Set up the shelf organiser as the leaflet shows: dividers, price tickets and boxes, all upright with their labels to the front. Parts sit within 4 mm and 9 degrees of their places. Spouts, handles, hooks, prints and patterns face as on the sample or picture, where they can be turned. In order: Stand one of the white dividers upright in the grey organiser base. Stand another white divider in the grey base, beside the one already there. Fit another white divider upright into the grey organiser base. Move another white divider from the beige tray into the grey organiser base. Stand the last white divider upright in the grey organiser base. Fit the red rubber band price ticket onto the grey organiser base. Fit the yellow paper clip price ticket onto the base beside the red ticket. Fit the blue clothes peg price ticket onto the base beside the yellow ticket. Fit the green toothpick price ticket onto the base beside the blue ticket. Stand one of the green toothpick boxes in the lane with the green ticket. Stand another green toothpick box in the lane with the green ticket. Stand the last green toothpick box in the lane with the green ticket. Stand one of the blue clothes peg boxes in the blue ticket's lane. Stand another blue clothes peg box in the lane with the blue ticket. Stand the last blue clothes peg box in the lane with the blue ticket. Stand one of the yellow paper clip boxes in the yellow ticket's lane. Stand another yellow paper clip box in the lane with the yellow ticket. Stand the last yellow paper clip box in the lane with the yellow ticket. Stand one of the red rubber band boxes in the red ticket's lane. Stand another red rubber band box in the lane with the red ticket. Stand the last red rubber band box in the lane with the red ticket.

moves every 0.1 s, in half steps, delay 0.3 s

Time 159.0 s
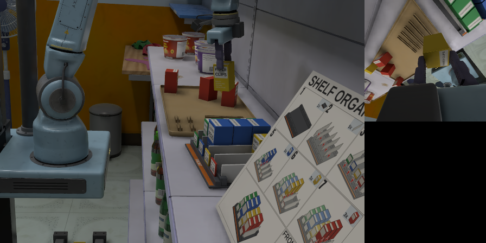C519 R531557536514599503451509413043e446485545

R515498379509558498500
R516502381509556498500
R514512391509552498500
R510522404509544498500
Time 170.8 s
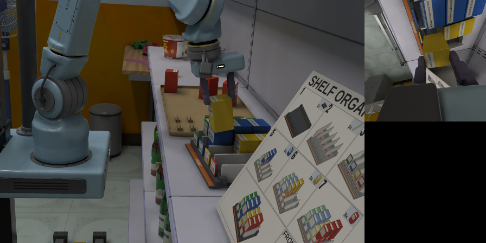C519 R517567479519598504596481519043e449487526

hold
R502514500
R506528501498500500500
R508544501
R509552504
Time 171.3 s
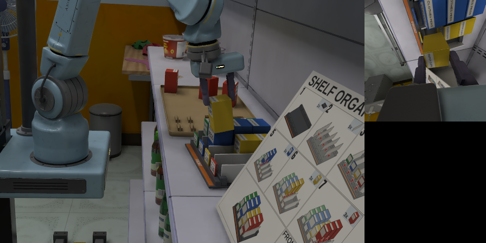C519 R517567480519598504596481519043e449487526

R510558502
R510554502e532512492
R508546501e527512495
R508536501
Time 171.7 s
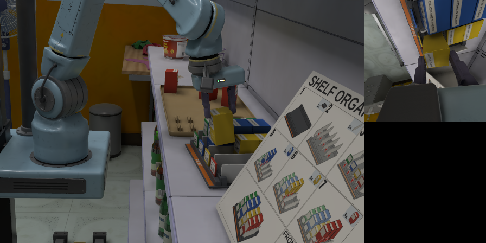C519 R518576480519598503596481520043e452489524

R504526501
R502518500
hold
hold
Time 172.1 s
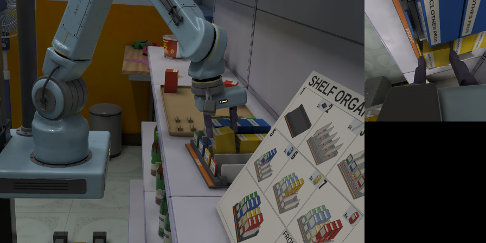C519 R521586480519598503596481520043e458491522

R500500500
hold
R500500500500500500512
hold
hold
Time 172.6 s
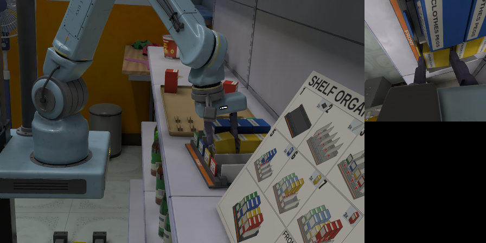C519 R521588480519598503596481519043e460492521

hold
R506500503
R504486503
R502464502
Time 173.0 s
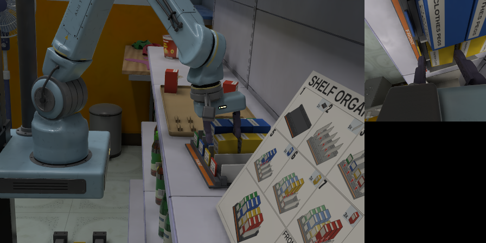C519 R520588480519598503596481519053e459492521

R501442516500502500500
R505432538502504502500
R509450573501508504500
R513476602501510504495
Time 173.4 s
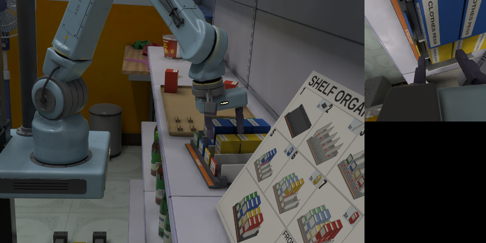C519 R521585481519598503596481520055e458491522

R516492623501512506500
R515498627501514506500
R515500627501514506500
R515500627501514504500
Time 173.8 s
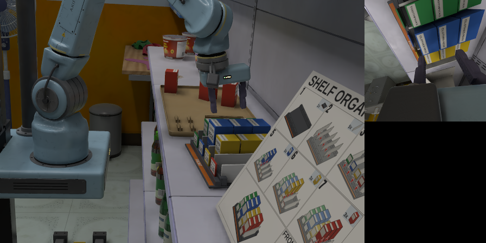C519 R523574495517598503597483514055e451487530

R516500629501514504500
R517500627501514506500
R517500627501514506500
R516502629501514506500
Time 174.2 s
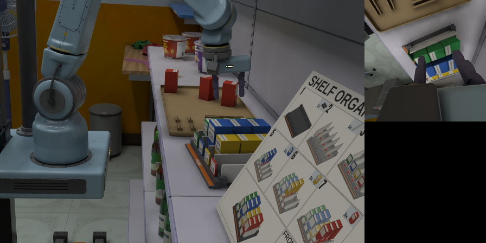C519 R526574523513599502599487504050e449486538

R516500629501514504500
R517502627501514504500
R515506627501514506500
R516514629501514506500e542522557
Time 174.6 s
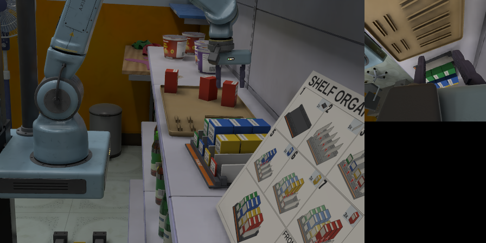C519 R530574551509600501599491494050e452487545

R517522627499512504500
R515526627499512504500
R516518623501514506500
R515508613501514504500
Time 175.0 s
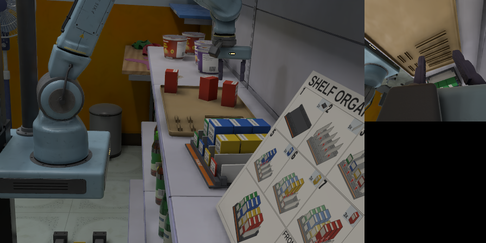C519 R533575579505600501598495483050e460491555

R511502583500510502500
R506500552500504502500
R503500525
hold
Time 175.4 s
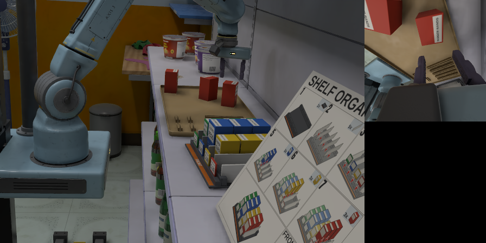C519 R537579605501600500596499474050e469498569

hold
hold
R502516498500502500500
R502532498
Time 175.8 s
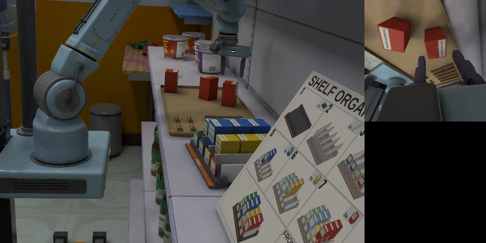C519 R537579612501600500596499472050e471501573

R502540498
R502536498
R502522498
R502508500
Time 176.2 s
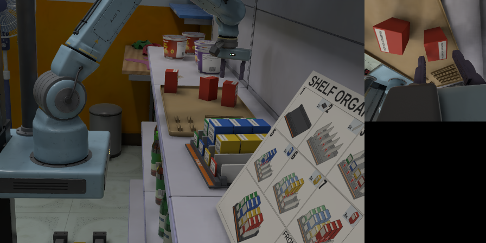C519 R538583612501600500596499471050e472502573

hold
R500500500500500500492
hold
hold
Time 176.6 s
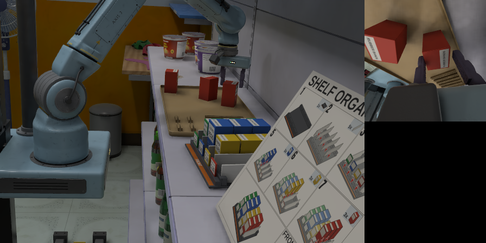C519 R538588612501600500596500471050e474503574

hold
hold
hold
R500484500
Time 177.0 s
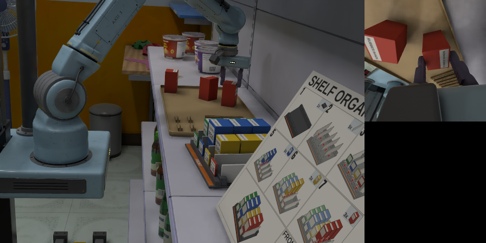C519 R538588612501600500596500471043e474503574

R501464496500502500500
R504436478500512500500
R507416454500526500500
R510408423500544500500
R515414397500556500500
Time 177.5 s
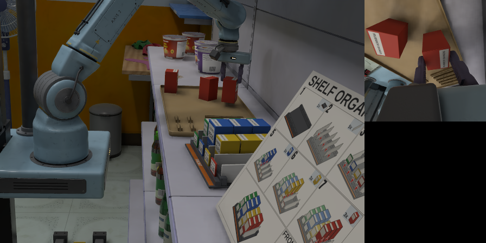C519 R538583611500600500595500470043e473502573

R518438381500564500500
R519464377500568500500
R519486377500568500500
R517496377500568502500
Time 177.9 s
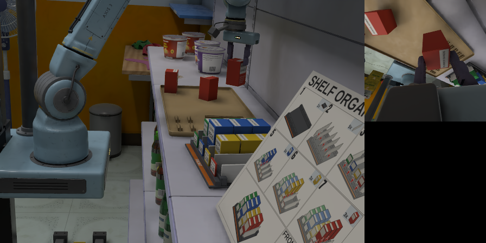C519 R541564593501600500579500439043e467496565

R517500377500568502500e504498478
R517500377498568500500
R519500379498566500500
R519500377500566500500
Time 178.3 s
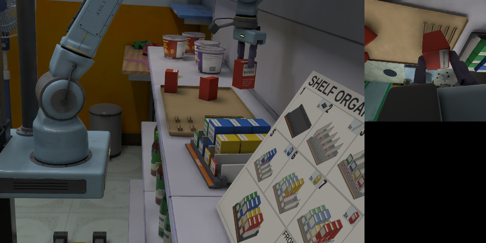C519 R545561566500600500538500408043e465493557

R519502377500568500500
R517500377498568500500
R517500379500568500500
R517500377500568500500
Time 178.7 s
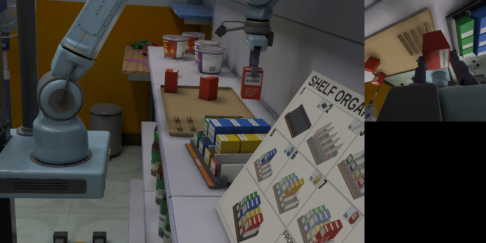C519 R548561540500600500489500401043e468494552

R519500377500568500500
R519500377498568500500
R517500377498566500500
R517502379500566500500
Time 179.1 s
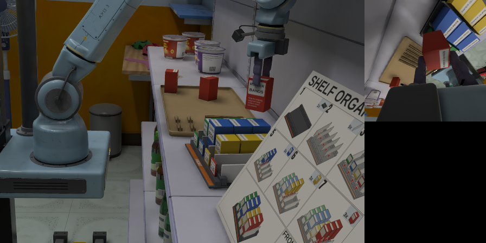C519 R552561513500600500441500419043e476498545

R517512387500562500500
R514524405500552500500e547550454
R508532436500536500500
R505534464498520500500
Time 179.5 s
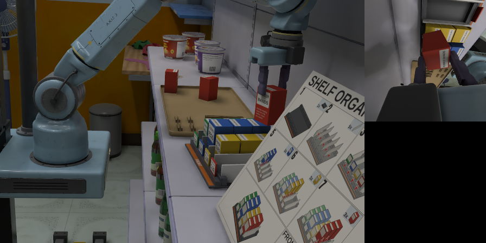C519 R556561487500600500409500458043e487506535

R503520486498508498500
hold
R500500500500500500500
hold
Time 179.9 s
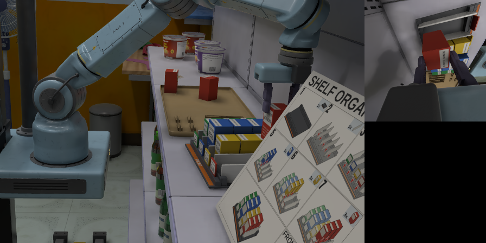C519 R558568475500600499402500480043e495514527

R500500500
hold
hold
R500504502
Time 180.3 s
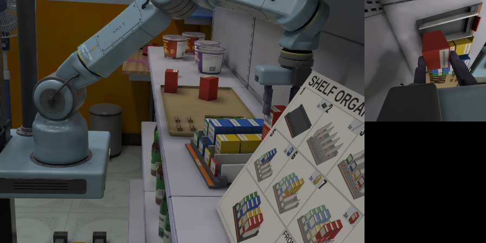C519 R558568475500600499402500480043e495515527

R500520502
R502538502
R502554502
R502560500
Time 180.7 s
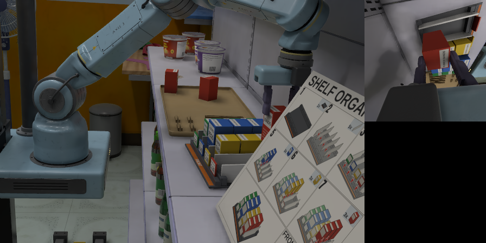C519 R558569475501600499402500480043e495515527

R502554500
R502544500
R502532500
R502520500
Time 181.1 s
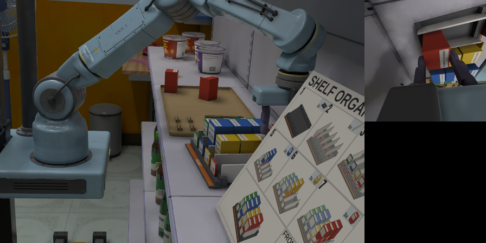C519 R558580475500600499402500480043e497517528

R500510500
hold
hold
R500500500500498500507
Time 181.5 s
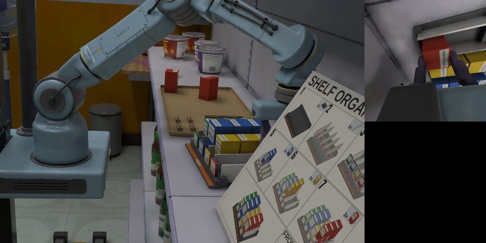C519 R558587475500600499402500480043e499519529

hold
hold
hold
R500498500
R504490501
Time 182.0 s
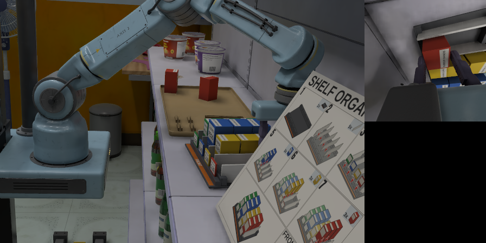C519 R558587475500600499402500479049e499519529

R506480503
R502462511500502500500
R498448524500506500500
R490454555500512500500
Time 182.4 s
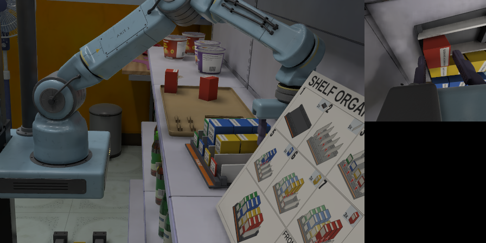C519 R559585475500600499402500479050e499519529

R484476586500516500500
R480492606500518500500
R478498616500520500500e463468587
R475500621500522500500
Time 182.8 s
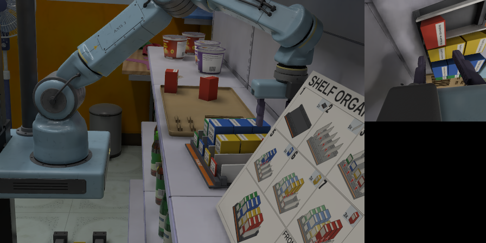C519 R558577484501600499401500486050e496514533

R477500622500524502500
R476498618502524502500
R477500620502522500500
R477500620500522500500
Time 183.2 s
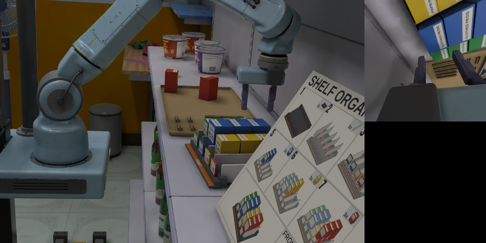C519 R553576509501600499400501501050e487507551

R477500622500522500500
R477500622500522500500e457494567
R476500618500522500500e459500566
R477500620500522502500
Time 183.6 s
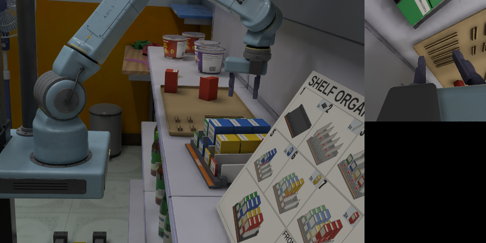C519 R548576535501600500402501519050e477502566

R477500620500522500500
R477500620500522500500
R475502620500522500500
R477510620502524500500
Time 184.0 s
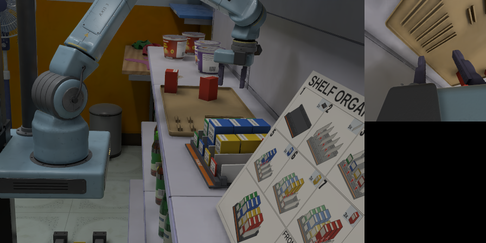C519 R543576561500600499406501535050e468502580

R477516620502524500500
R477516622500522500500
R477510620500522500500
R479504612500520500500e473534558
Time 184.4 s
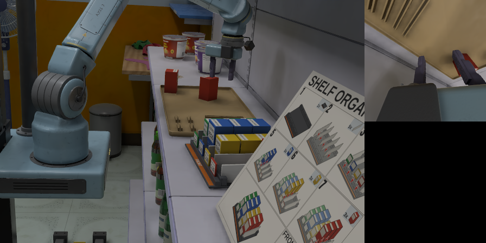C519 R538577587500600500414500551050e460504592

R481502602500518500500e476534550
R486500577500514500500e483526535
R491500547502510500500
R496500520
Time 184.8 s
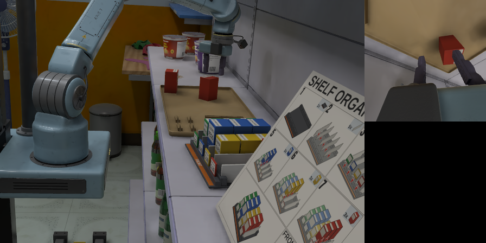C519 R533579613500600500423500564050e454511605

R499500508
hold
hold
R500516498
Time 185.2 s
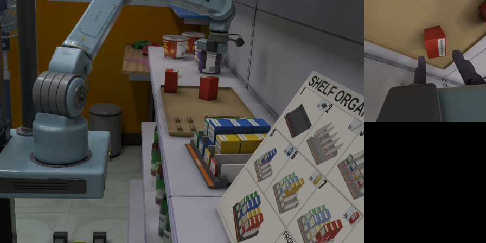C519 R531579622500600500427500569050e451515610

R498530498
R498538500
R498534502500498498500
R498520502
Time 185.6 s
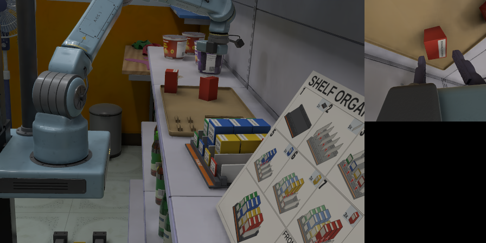C519 R531581622500600500427500568050e451516611

R498506500
hold
R500500500500502500492
R500500500
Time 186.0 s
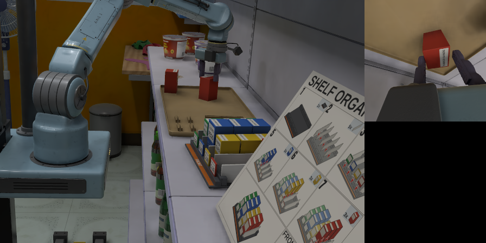C519 R530587622501600500426500568050e451518613

hold
hold
hold
hold
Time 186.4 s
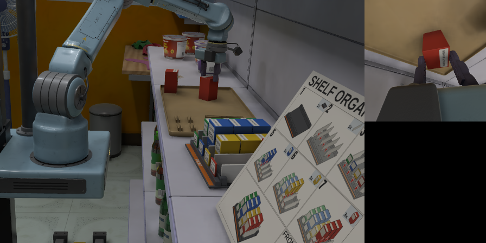C519 R530587622501600500427500568043e451518613

R500482500
R501460494500498500500
R503430474500494500500
R505410450500490498500
R506398414501484496500
R507404387501480496500
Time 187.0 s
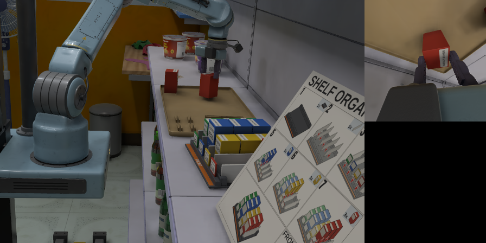C519 R530583621501600500427500568043e451516611

R508428373499478496500
R508454371499478496500
R508478371499476496500
R511492368499476496500
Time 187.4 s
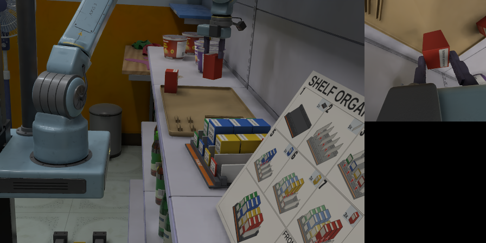C519 R532563604503600501419502559043e449503596

R510498370499476496500
R508500371499476496500
R508500369499478496500
R508500371499478496500e521492451
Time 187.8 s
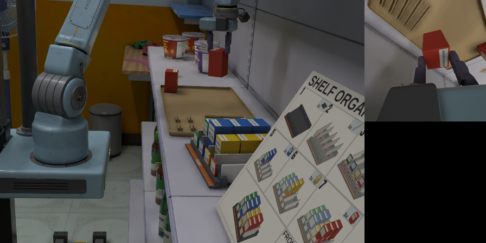C519 R534556576507600501410506544043e450494580

R510500372499476496500
R508500369497476495500
R509500367497478495500
R508498371499478494500
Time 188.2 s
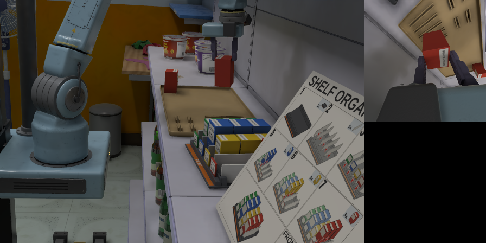C519 R536556548510599502404509528043e453491567

R510500372499476494500
R508500369497476495500
R511500368497476495500
R510502370497478493500
